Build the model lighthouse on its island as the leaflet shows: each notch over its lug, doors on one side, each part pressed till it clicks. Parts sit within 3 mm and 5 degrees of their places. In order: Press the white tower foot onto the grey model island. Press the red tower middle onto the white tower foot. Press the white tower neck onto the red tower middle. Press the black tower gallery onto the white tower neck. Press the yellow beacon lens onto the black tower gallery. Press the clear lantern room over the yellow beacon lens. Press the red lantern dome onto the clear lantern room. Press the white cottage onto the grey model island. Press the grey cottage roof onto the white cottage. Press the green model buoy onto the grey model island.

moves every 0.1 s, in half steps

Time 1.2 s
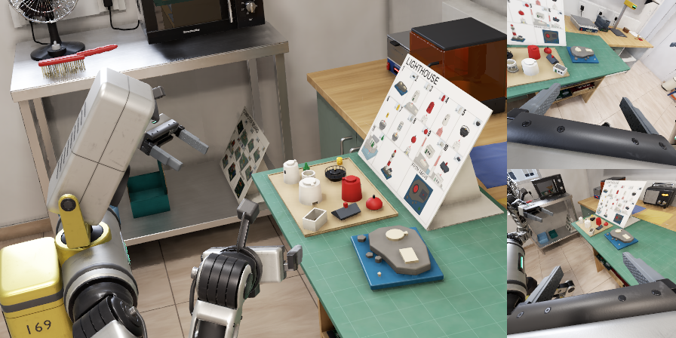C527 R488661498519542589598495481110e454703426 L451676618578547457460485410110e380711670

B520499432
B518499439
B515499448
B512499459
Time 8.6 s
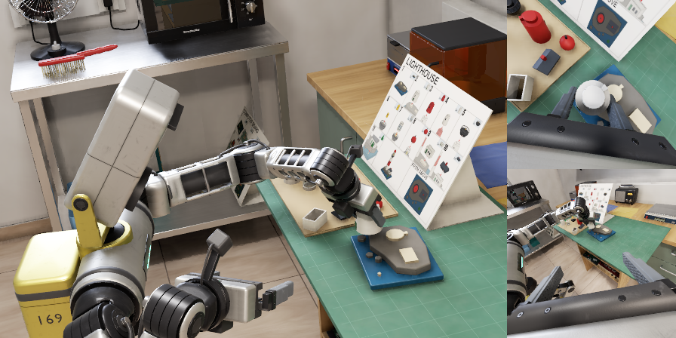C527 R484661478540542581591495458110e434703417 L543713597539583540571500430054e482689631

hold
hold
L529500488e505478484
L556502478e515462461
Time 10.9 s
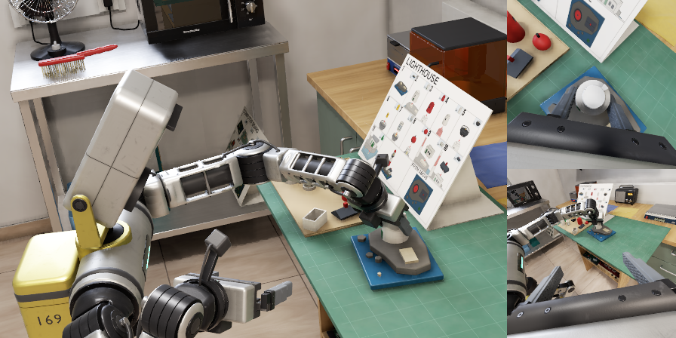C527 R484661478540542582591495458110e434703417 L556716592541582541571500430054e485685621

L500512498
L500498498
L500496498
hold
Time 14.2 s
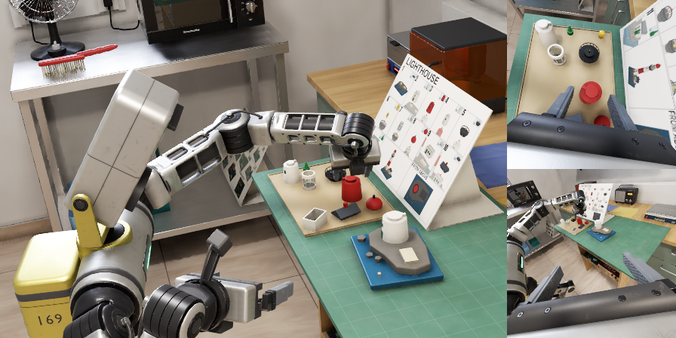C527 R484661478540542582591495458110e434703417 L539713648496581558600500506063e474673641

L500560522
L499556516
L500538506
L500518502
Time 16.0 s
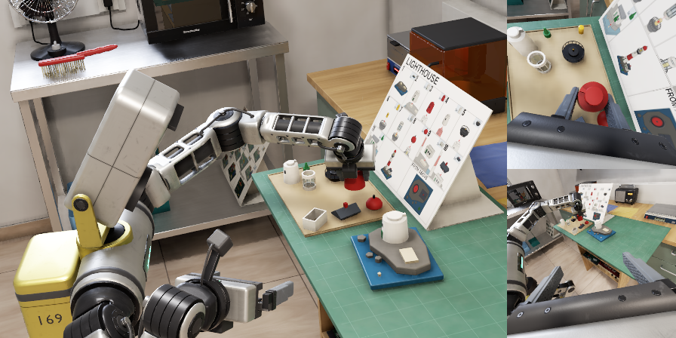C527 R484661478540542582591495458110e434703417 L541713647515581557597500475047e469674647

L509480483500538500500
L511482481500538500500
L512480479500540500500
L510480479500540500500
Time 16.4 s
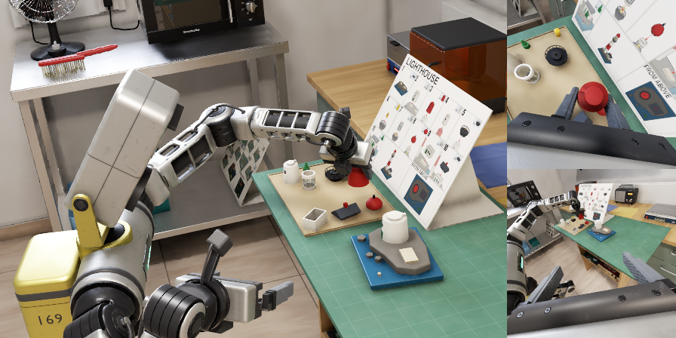C527 R484661478540542582591495458110e434703417 L544709643530581550585500448047e465672651

L510482479500538500500
L510482477500538500500
L510484475500540500500e483492513
L508484475500540500500
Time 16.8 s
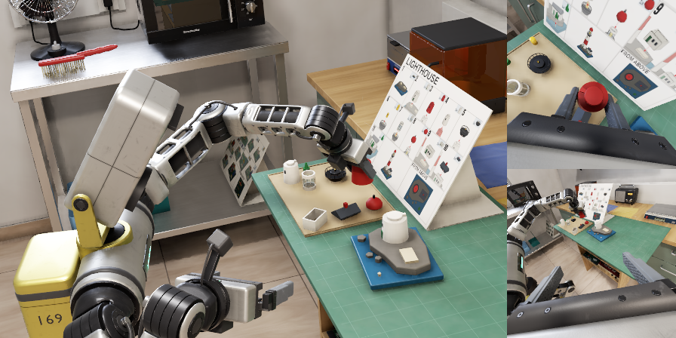C527 R484661478540542582591495458110e434703417 L546705638544581540567500425047e462671654

L508484477500538500500
L510484475500538500500
L510484475500540500500
L508486473498540500500
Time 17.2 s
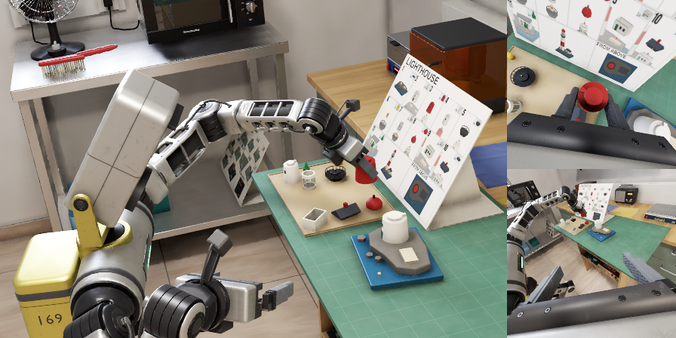C527 R484661478540542582591495458110e434703417 L548702632553581525542500409047e459671656

L508486473498538500500
L508488473500538500500
L506488470500540500500
L506490470500540500500
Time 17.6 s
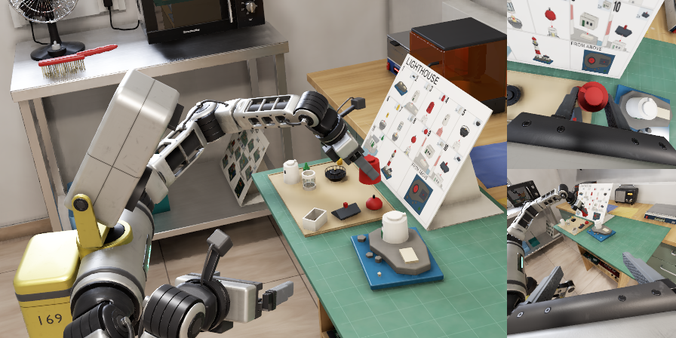C527 R484661478540542582591495458110e434703417 L549699626558581508514500401047e458672658

L506490470500538500500
L506492470500538500500
L506494470500540500500
L506494470500540498500
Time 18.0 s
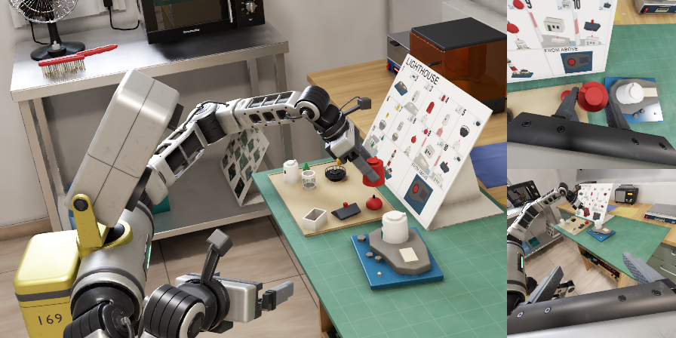C527 R484661478540542582591495458110e434703417 L550698620558581493488500401047e458673658

L506494468500540498500
L504498468500540500500
L504500468500538500500e513500491
L504500468500538500500e511500491
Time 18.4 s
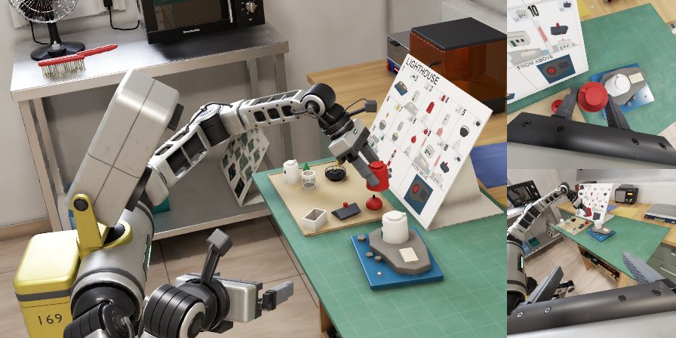C527 R484661478540542581591495458110e434703417 L552697613553581475457500410047e460674657

L504500468500540500500
L502504470500540500500
L502504470500538500500
L502504470500538500500
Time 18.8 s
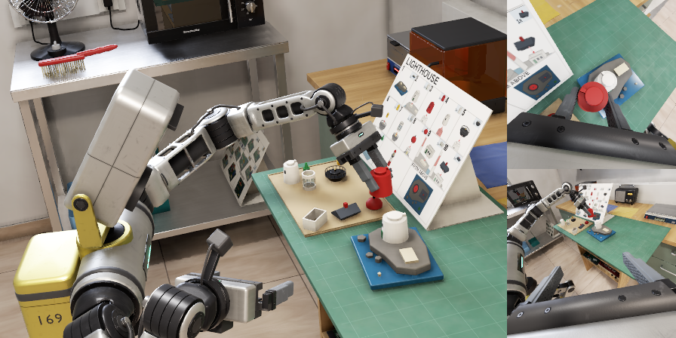C527 R484661478540542581591495458110e434703417 L552698606544581460432500426047e464676654

L502504470500540500500
L502504472500540500500
L502506472500538500500
L502508472500536500500
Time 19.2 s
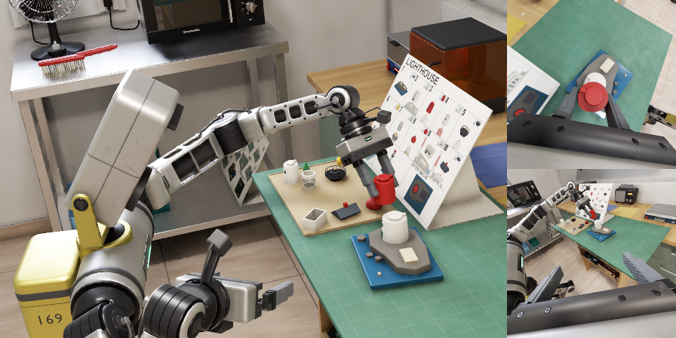C527 R484661478540542581591495458110e434703417 L553699600530581449414500449047e470677648

L500510476500534500500
L499510482500526500500
L501504490
hold
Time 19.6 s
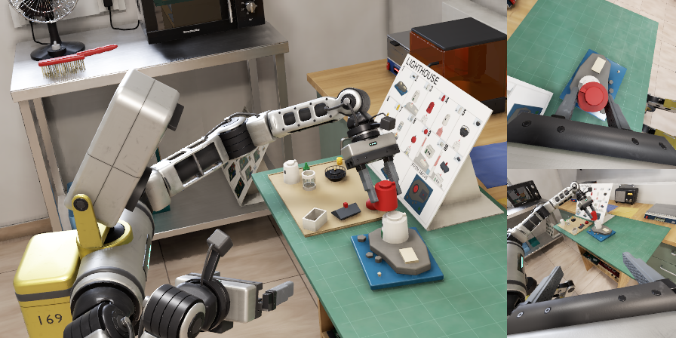C527 R484661478540542582591495458110e434703417 L553700597522581445407500462047e474678643

hold
L500500500500500500500
hold
L507502488
L518508469500500498500
L521510463
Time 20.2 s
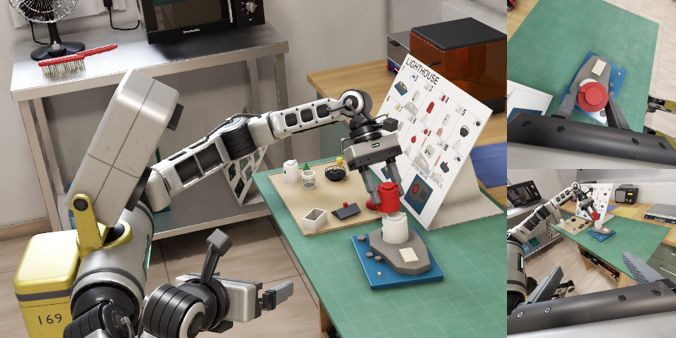C527 R484661478540542581591495458110e434703417 L554701594522581445407500463047e475678641

L512510477
L505508490
L502510496
L500512498
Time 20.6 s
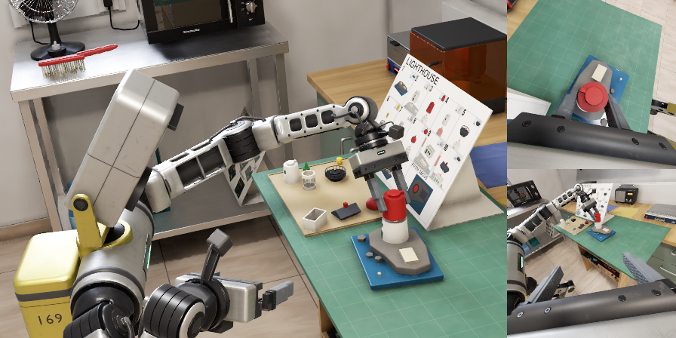C527 R484661478540542582591495458110e434703417 L556703590523581445407501463047e477679639

L500510500
L500508500
hold
hold
L500512500
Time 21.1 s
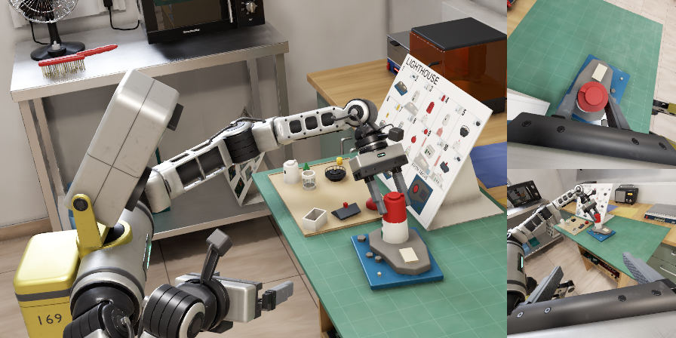C527 R484661478540542582591495458110e434703417 L556704590523580445407501463047e477679639

L500518500
L500524500
L500530500
hold
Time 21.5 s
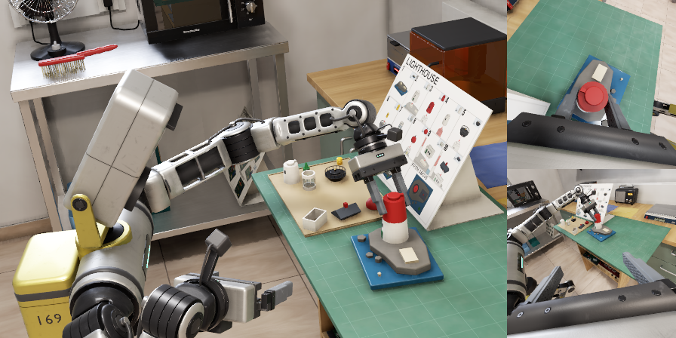C527 R484661478540542582591495458110e434703417 L556704590524579444407502462047e476680640

hold
hold
L500514498
L500500498
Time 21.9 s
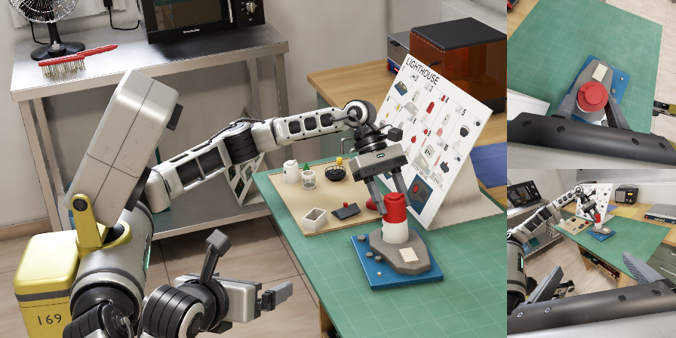C527 R484661478540542582591495458110e434703417 L556705590524580445407501463047e476680640

L500496498
hold
hold
hold
L500496500500500500515
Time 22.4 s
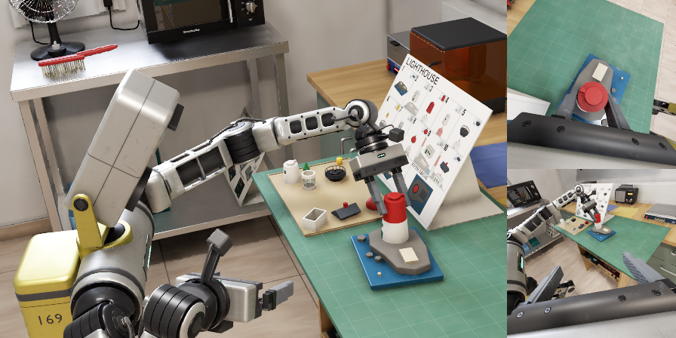C527 R484661478540542582591495458110e434702417 L556705590523581446407501463047e477680639

hold
hold
hold
L493498515
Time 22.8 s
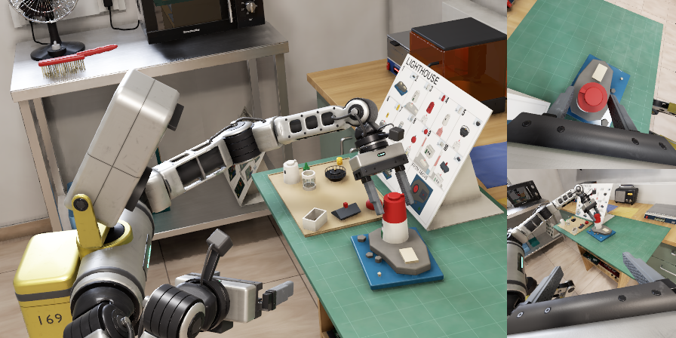C527 R484661478540542581591495458110e434702417 L556704590523581446407501463062e477679639

L481492543
L471488568500492500500
L464490577500478502500
L460494579500468502500
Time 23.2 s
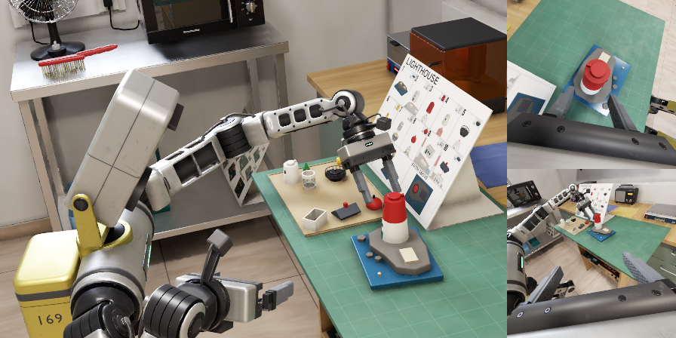C527 R484661478540542582591495458110e434703417 L551702603527581448410501456062e469680649

L456498579500464500500e429502569
L454502577500464500500e423500562
L452506577500464502500
L452508575500464502500
